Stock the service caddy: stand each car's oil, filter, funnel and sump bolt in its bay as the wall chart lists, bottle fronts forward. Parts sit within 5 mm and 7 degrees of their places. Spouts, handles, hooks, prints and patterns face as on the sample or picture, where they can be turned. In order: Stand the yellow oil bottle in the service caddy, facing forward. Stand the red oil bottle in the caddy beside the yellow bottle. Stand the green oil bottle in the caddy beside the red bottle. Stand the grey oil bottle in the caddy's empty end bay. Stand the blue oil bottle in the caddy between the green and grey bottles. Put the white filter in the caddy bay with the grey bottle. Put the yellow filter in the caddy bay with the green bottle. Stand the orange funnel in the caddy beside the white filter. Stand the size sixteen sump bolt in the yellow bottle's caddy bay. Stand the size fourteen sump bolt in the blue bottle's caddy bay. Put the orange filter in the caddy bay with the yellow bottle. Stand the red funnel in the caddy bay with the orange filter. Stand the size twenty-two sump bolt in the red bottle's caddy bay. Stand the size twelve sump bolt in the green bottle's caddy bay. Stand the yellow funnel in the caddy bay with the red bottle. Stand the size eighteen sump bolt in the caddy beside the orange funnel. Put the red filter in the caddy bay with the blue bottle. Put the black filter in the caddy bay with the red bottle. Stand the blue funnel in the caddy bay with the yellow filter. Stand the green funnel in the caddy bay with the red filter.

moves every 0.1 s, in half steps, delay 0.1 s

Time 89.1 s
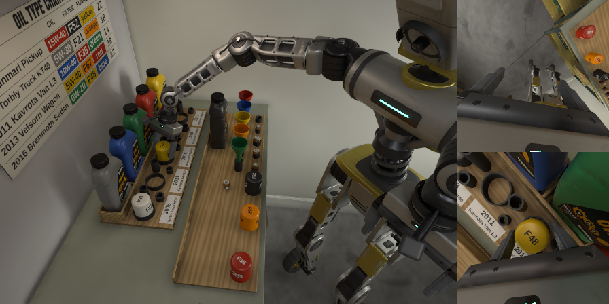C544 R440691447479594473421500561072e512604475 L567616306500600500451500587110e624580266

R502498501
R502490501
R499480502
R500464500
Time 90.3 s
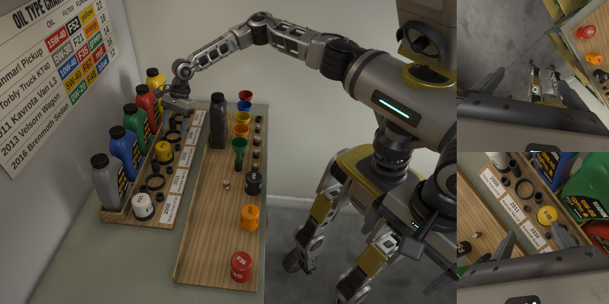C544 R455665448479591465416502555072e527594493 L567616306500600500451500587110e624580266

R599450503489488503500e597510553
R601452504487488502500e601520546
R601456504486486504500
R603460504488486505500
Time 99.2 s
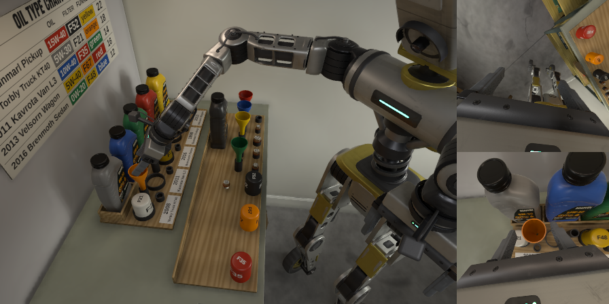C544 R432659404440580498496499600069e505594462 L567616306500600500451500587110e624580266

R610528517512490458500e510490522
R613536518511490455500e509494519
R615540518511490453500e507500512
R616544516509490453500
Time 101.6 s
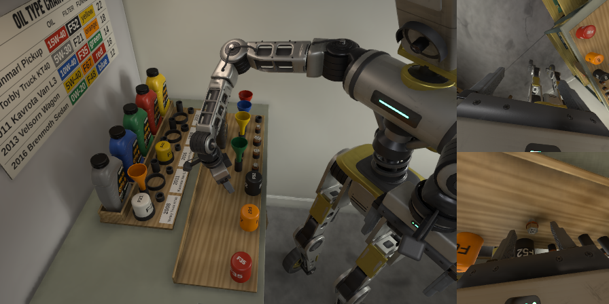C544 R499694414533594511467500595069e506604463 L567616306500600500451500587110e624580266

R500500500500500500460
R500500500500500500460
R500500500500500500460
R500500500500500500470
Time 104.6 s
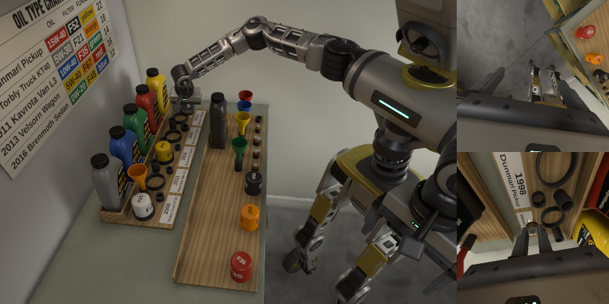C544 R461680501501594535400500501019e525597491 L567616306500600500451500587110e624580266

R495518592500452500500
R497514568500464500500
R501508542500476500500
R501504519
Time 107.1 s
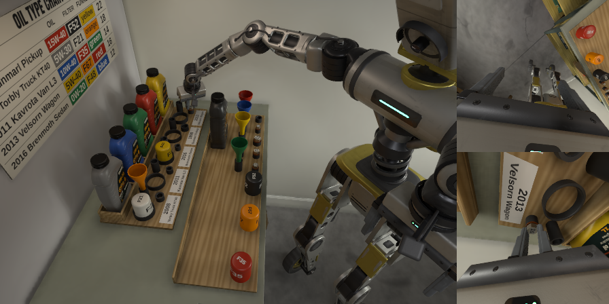C544 R459692523486594532409500459019e525601491 L567616306500600500451500587110e624580266

hold
hold
R500502500500500500517
hold
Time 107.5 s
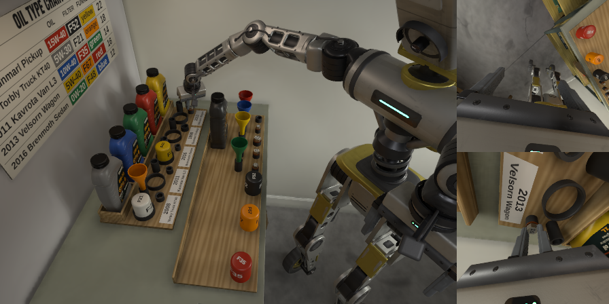C544 R459692523486594532409500459024e525601491 L567616306500600500451500587110e624580266

hold
R500492500
R500484500
R502470501
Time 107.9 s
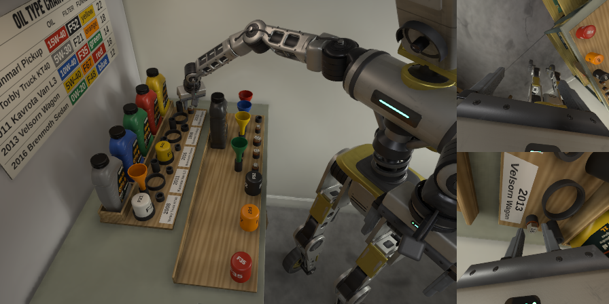C544 R459691523486594532409500459036e525600491 L567616306500600500451500587110e624580266

R502454499500502500500
R521450493498514499500
R543452487498528499500
R566454479500542500500
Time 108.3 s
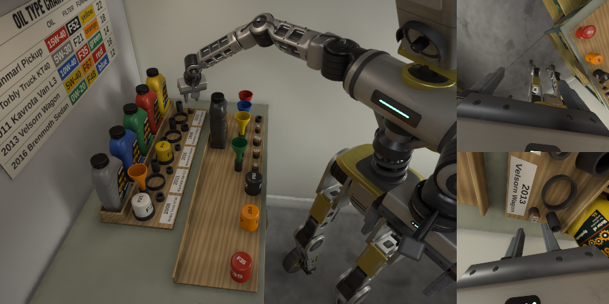C544 R464680522489594533405500470036e534596498 L567616306500600500451500587110e624580266

R585454472502554501500
R591450466502556499500
R590446461502554499500
R586446454504550499500e553500519
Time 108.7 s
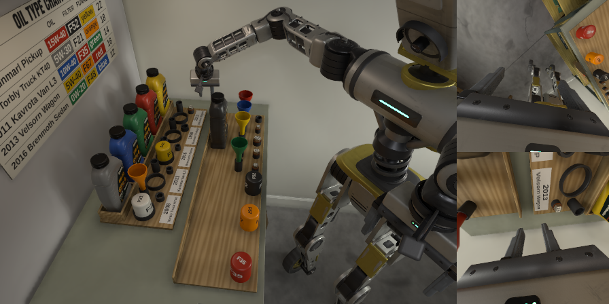C544 R480670516501593536400499505036e545594505 L567616306500600500451500587110e624580266

R584450447505544497500e546504515
R580456438504536495500e537506510
R578462431504526495500
R572470423503516497500
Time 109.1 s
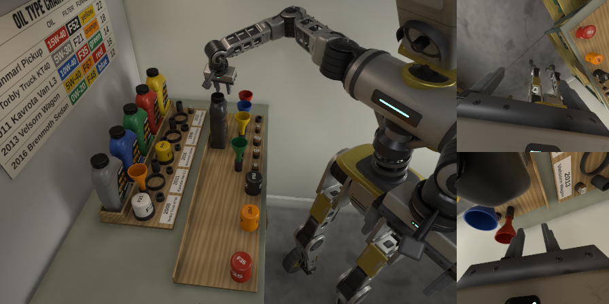C544 R500658501514592538407499536036e558595509 L567616306500600500451500587110e624580266

R565476417503508497500
R557488410504500495500
R550500404504492495500e469504491
R545512402504486495500
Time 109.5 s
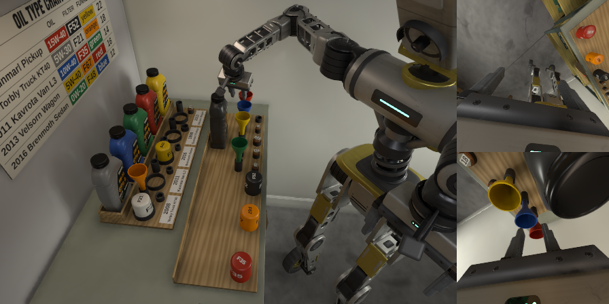C544 R512655485515590541407499538036e558594509 L567616306500600500451500587110e624580266

R541524401503484497500
R540536403504484495500
R537544409504484495500
R537550413503482497500
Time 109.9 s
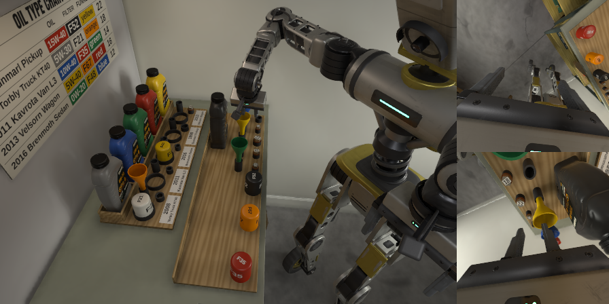C544 R521662461511588546403499525036e538595501 L567616306500600500451500587110e624580266

R539552415502480499500
R533556422502470499500e401524411
R523558427502458499500
R504554437500448500500
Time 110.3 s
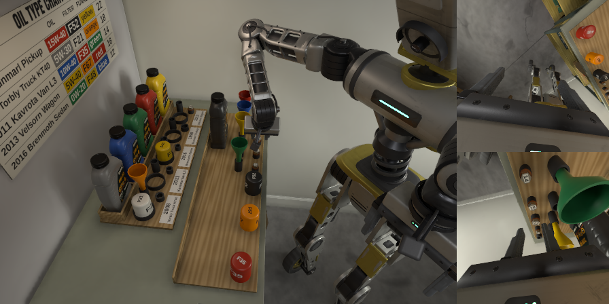C544 R528673445502587550400500506036e521598488 L567616306500600500451500587110e624580266

R488550447500444500500
R481538463500452500500
R482524476498466499500
R487512488498482499500
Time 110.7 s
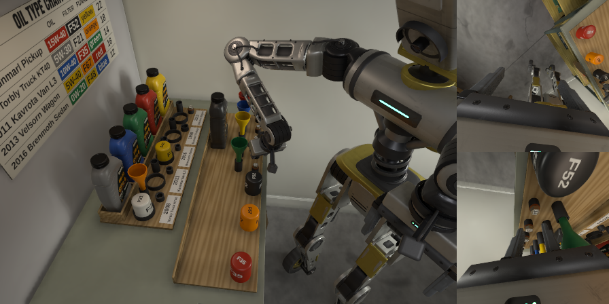C544 R525683435484586548405500468036e510605470 L567616306500600500451500587110e624580266

hold
hold
R496506501
R493516502
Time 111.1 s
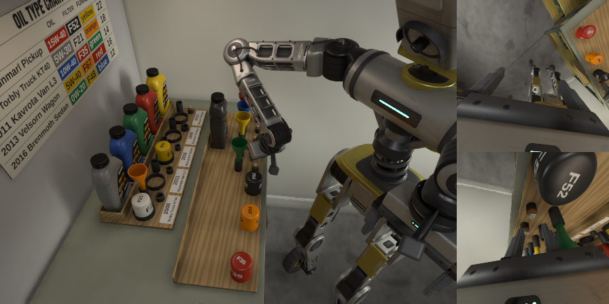C544 R524684434482587547407500464036e509606469 L567616306500600500451500587110e624580266

R495528503
R497534503
R498532501
R500526500
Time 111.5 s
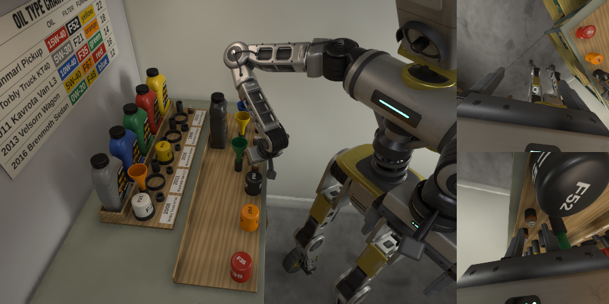C544 R523690435482587547407500464036e509608468 L567616306500600500451500587110e624580266

hold
R500504500
R500500500
hold
R500500500500500500465
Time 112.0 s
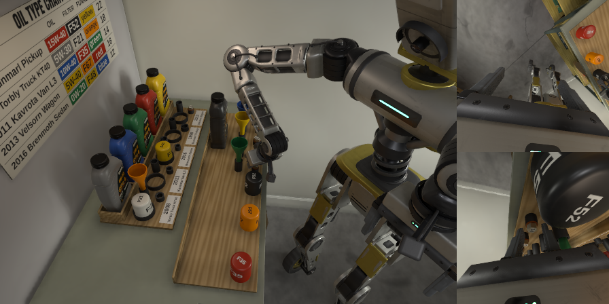C544 R523693434482587547407500464036e509610467 L567616306500600500451500587110e624580266

hold
hold
hold
R500500500
R500492500
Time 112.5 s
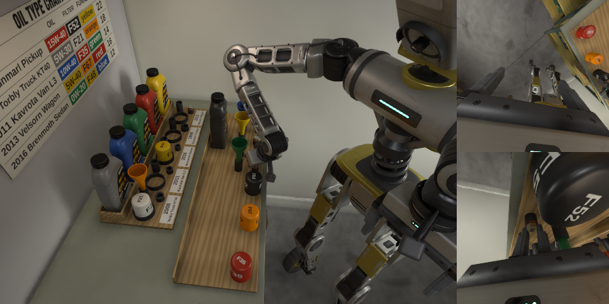C544 R523692434482587547407500464017e509610467 L567616306500600500451500587110e624580266

R500480500
R499464498
R496452491
R482448476
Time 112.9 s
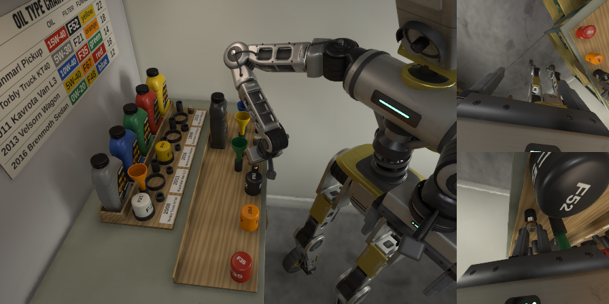C544 R523688434482587546407500464017e509608469 L567616306500600500451500587110e624580266

R463454462e486474477
R435468457e484472470
R412482460
R400490471500498500500
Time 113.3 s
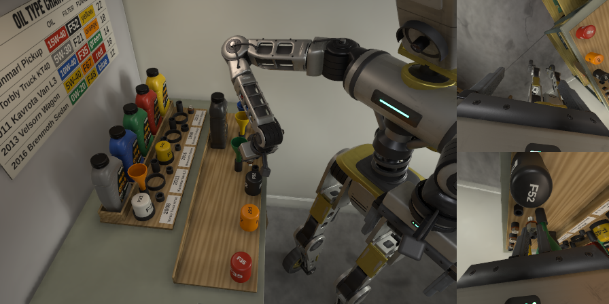C544 R514678427482587547407500464017e507602465 L567616306500600500451500587110e624580266

R394496484
R390500491
R390502498
R390504506499498502500
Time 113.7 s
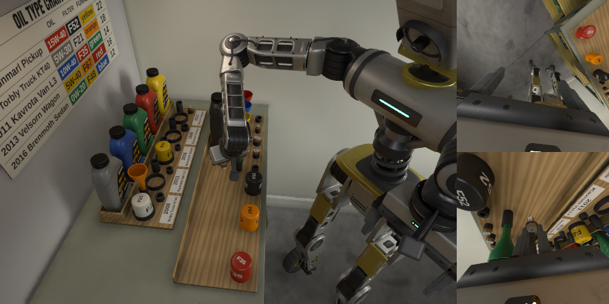C544 R491677423482587547407501464017e505599462 L567616306500600500451500587110e624580266

R392508513
R393514517
R396520522
R402522528499498502500
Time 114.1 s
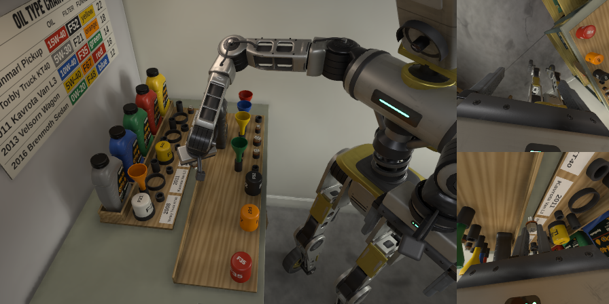C544 R467679425482587547407501463017e504600459 L567616306500600500451500587110e624580266

R412522533
R436520527
R459514520
R482508512
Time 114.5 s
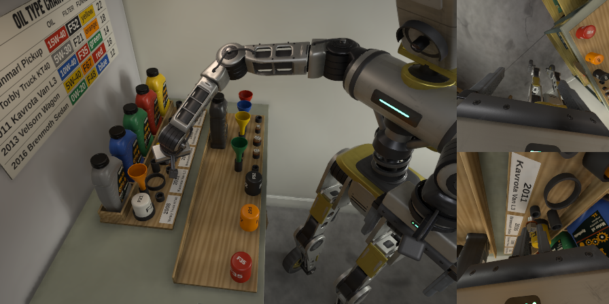C544 R449683431482587546407500463017e503603453 L567616306500600500451500587110e624580266

R495502503
hold
hold
R502508501
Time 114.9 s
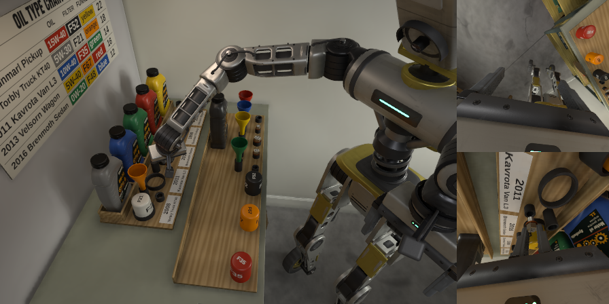C544 R446684433481587546407500462017e503604452 L567616306500600500451500587110e624580266

R501518502
R501526502
R501532502
R499526502
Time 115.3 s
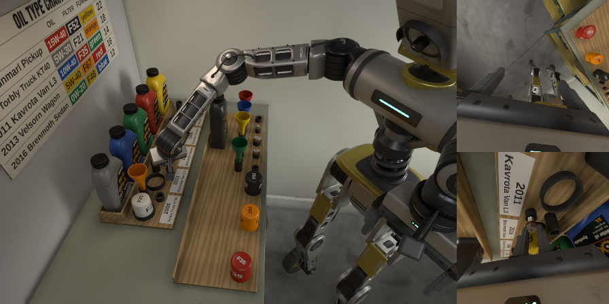C544 R446688433481586547407500463017e503606451 L567616306500600500451500587110e624580266

R499530502
hold
hold
hold
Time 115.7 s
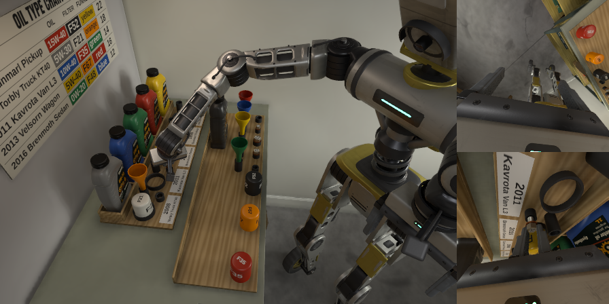C544 R446688433481586547407500463017e503607450 L568616306500600500451500587110e624580266

hold
R500522500
R499512502
R498504501
R498496501
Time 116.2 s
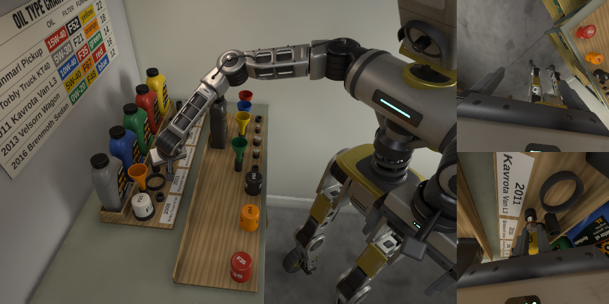C544 R446688433481586547407500463017e503607450 L567616306500600500451500587110e624580266

R500492500
R501492498499500502500
hold
hold
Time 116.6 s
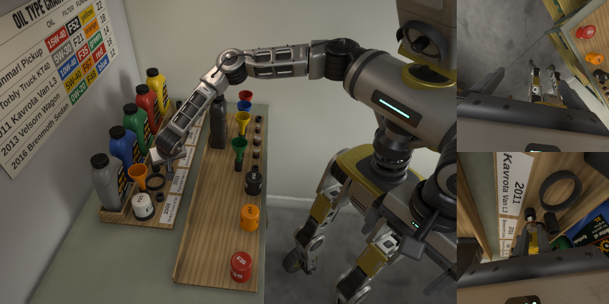C544 R446687433481587546407500462017e503606451 L567616306500600500451500587110e624580266

R499500502
R499500504
R499504502
R500508500
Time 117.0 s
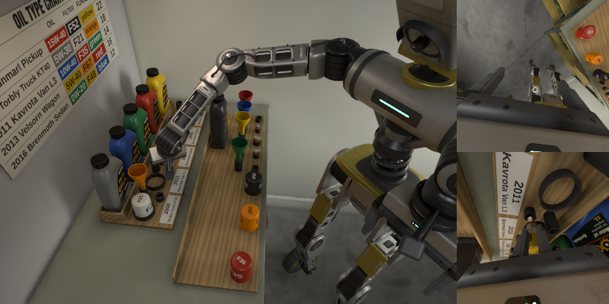C544 R446687434481587546407499462017e503606451 L567616306500600500451500587110e624580266

R500512500
R500516500
R500518500
R501516498
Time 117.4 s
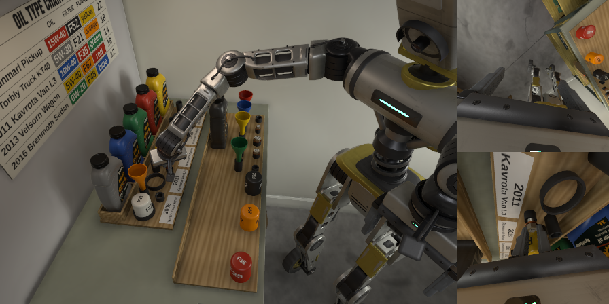C544 R446690434481587546407499462017e503607451 L567616306500600500451500587110e624580266

R501508498
hold
hold
hold
R500502500500500500519
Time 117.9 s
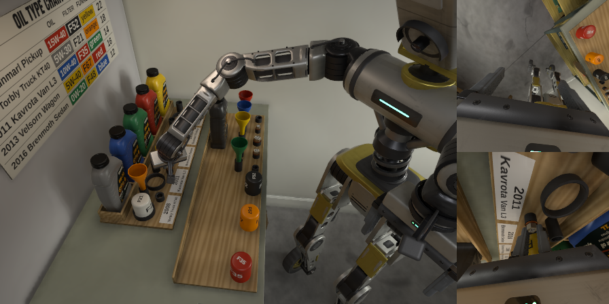C544 R446692434481586547407499462017e503608450 L567616306500600500451500587110e624580266

hold
hold
hold
R500498500
R500490500
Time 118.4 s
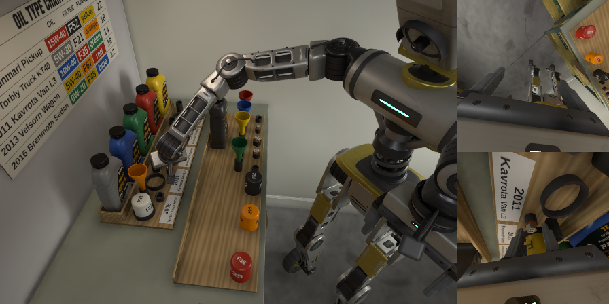C544 R446692434481586547407499462036e503609450 L567616306500600500451500587110e624580266

R500480500
R502462499e497472512
R505450495499500498500
R521448483491498493500
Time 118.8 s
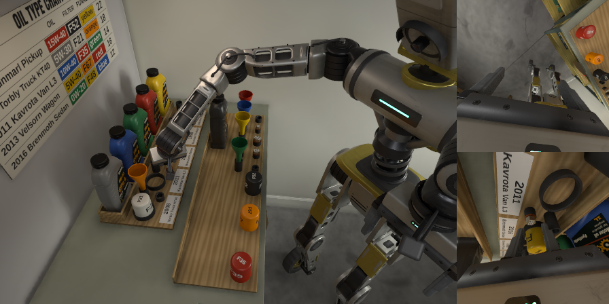C544 R446686433481586546407499462036e503605451 L567616306500600500451500587110e624580266

R541454466484496489500
R563464447479494486500
R579476433476492483500
R589486430474492480500
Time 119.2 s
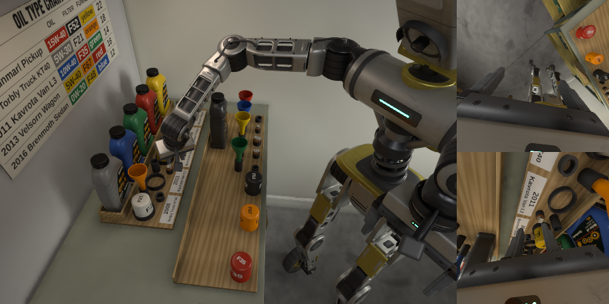C544 R457677424487593534409502458036e504599458 L567616306500600500451500587110e624580266

R589490428474492482500
R590492424474492482500
R592490424472494482500
R592492426471494484500
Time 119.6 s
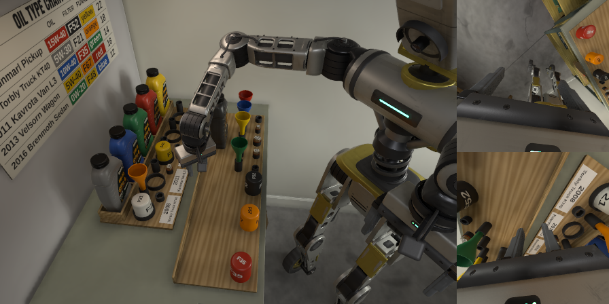C544 R480674406500599511413505451036e506598464 L567616306500600500451500587110e624580266

R590494426473492484500e500502500
R590494426473492484500e499500498
R590496424471492485500
R590504426471492485500
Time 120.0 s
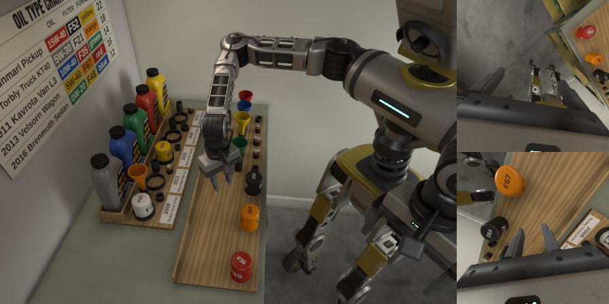C544 R500672389510599490417503445036e506600463 L567616306500600500451500587110e624580266

R584512431473492486500
R568516443476494489500
R549518460482496491500
R524512480489496495500
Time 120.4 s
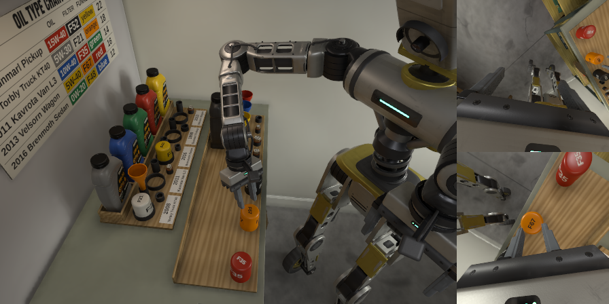C544 R515676376520595474419501441036e505605460 L567616306500600500451500587110e624580266

R506506493
R500500500
hold
R499500502500500500537
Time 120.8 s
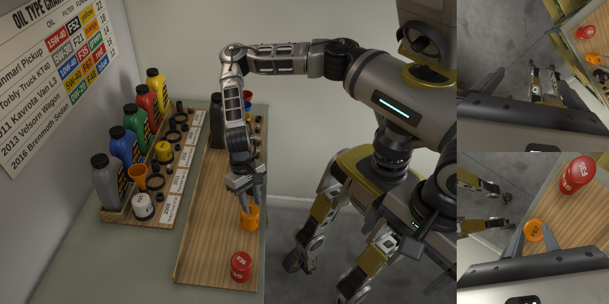C544 R516676376521594473420500440036e505606460 L567616306500600500451500587110e624580266

hold
hold
hold
hold
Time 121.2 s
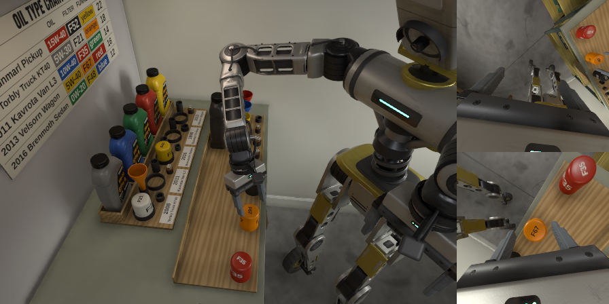C544 R516676376521594473420500440073e506606460 L567616306500600500451500587110e624580266

R498506501
R496514501
R496524501500502500500
R498532501
R500536500
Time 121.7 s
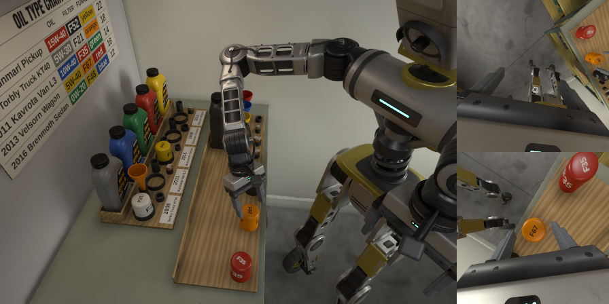C544 R515679376520594473420500440073e506607460 L567616306500600500451500587110e624580266

R500538500
R500534500
R500532500
R500522500
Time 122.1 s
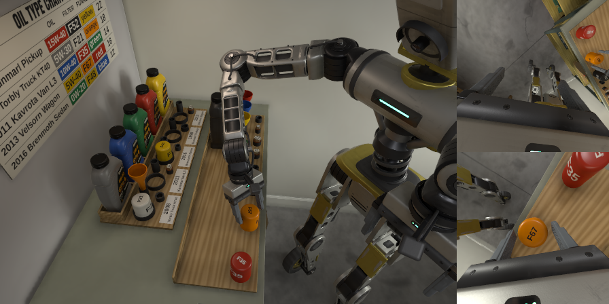C544 R515687376521594473420500441073e506611459 L567616306500600500451500587110e624580266

R500514500
hold
hold
hold
